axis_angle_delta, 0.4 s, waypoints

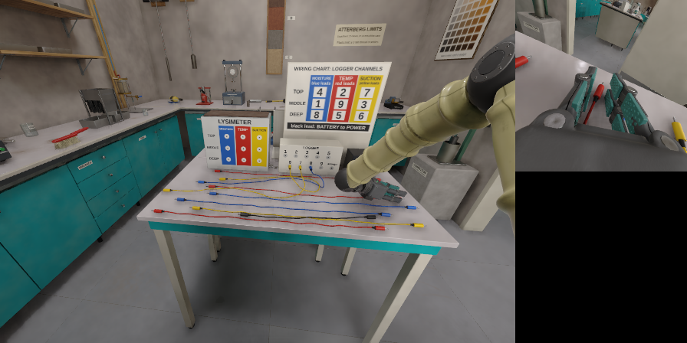R 830 -465 880, 20 -92 -33, -98 -21 1, 26. Base. Camera 140 9 1318, 88 9 -47, 10 -99 0

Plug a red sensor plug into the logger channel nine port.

position: 0.0 0.0 -0.2; rotation: 0.59 0.77 0.22 0.3; gripper: 0.0
base: 0.0 0.0 0.0
